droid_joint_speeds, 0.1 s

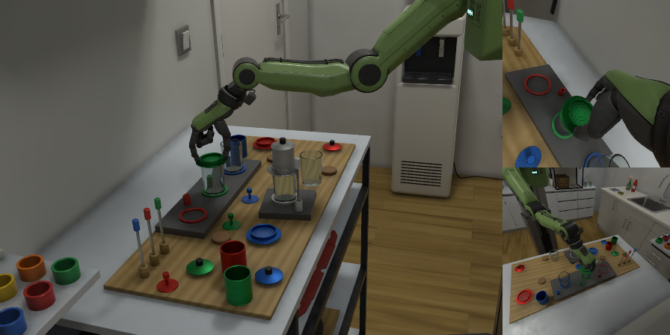R joints 43 -4 55 -62 -5, 711 -109 132, 0 -1 -100, 99 12 0, 36, tips 15 12 124, 15 81 125, 6 45 64, -10 42 57. Torso joints 845. Base. Camera 565 1213 709, 3 -91 -42, -100 -1 -6

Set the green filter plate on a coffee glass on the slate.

[-0.01, 0.00, -0.05, 0.06, 0.00, 0.78, 0.000, 0.000, 0.000, 0.000, 0.000, 0.000, 0.000, 0.000, 0.000, 0.000, 0.000, 0.000, 0.000, 0.000, 0.000, 0.00]
